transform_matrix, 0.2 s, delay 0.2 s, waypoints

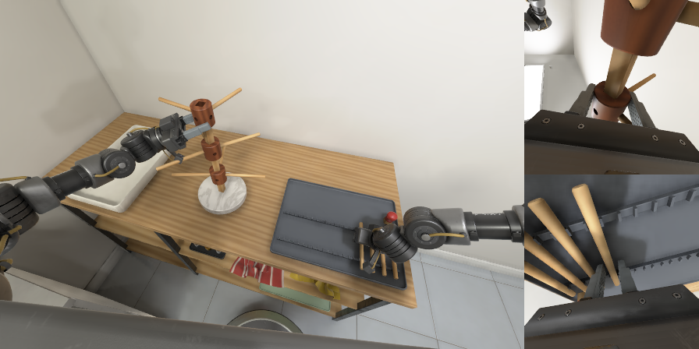R 450 -319 25, 44 -3 -90, 19 98 6, 24. L 607 215 374, 31 -91 28, 94 33 1, 57. Base. Camera 125 6 728, 64 6 -77, 9 -100 0
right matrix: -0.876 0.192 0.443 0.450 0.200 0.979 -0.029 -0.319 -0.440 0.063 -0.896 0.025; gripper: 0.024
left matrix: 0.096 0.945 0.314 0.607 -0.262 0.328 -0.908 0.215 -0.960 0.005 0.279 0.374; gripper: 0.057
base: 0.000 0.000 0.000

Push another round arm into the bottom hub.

right matrix: -0.876 0.191 0.442 0.450 0.200 0.979 -0.028 -0.318 -0.439 0.064 -0.896 0.024; gripper: 0.000
left matrix: 0.083 0.945 0.316 0.608 -0.254 0.326 -0.911 0.216 -0.964 -0.005 0.267 0.369; gripper: 0.047
